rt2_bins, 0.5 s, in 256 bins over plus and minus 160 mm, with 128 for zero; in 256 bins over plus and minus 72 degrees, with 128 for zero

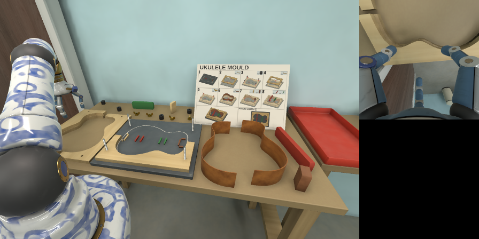R 540 409 98, 0 0 -100, -81 58 0, 102, tips 0 -60 146, 51 29 146, -51 30 146. Base. Camera -77 -302 463, 84 20 -51, 21 -98 -4

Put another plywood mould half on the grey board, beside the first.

0 128 128 99 128 128 128 71 128 128 128 128 128 128 128 128 128 128 128 128
